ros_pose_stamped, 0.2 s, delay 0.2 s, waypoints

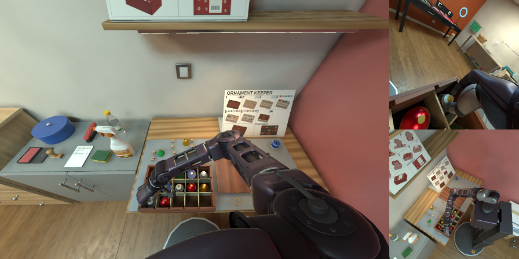R 307 116 71, -1 6 -100, -18 98 6, 9, tips 13 23 105, 13 55 105, 5 36 61, -8 34 54, -18 33 49. Base. Head -20 50. Camera 123 -28 704, 60 -22 -77, -34 -94 0
pose: {position: {x: 0.3068, y: 0.1157, z: 0.0705}, orientation: {x: 0.091, y: -0.995, z: -0.031, w: 0.004}}
gripper: {position: 0.0091}
thumb: {thumb_x: 0.0127, thumb_y: 0.0234, thumb_z: 0.1046}
index: {index_x: 0.0128, index_y: 0.0546, index_z: 0.1050}
middle: {middle_x: 0.0050, middle_y: 0.0355, middle_z: 0.0605}
ring: {ring_x: -0.0084, ring_y: 0.0336, ring_z: 0.0540}
little: {little_x: -0.0183, little_y: 0.0327, little_z: 0.0490}
base: {forward: 0.0000, left: 0.0000, turn_left: 0.000}
head: {pan: -0.350, tilt: 0.874}

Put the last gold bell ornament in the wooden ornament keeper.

pose: {position: {x: 0.3074, y: 0.1149, z: 0.0794}, orientation: {x: 0.091, y: -0.995, z: -0.036, w: 0.001}}
gripper: {position: 0.0085}
thumb: {thumb_x: 0.0127, thumb_y: 0.0240, thumb_z: 0.1049}
index: {index_x: 0.0125, index_y: 0.0545, index_z: 0.1051}
middle: {middle_x: 0.0050, middle_y: 0.0357, middle_z: 0.0611}
ring: {ring_x: -0.0084, ring_y: 0.0337, ring_z: 0.0546}
little: {little_x: -0.0181, little_y: 0.0326, little_z: 0.0494}
base: {forward: -0.0001, left: 0.0000, turn_left: 0.000}
head: {pan: -0.343, tilt: 0.874}
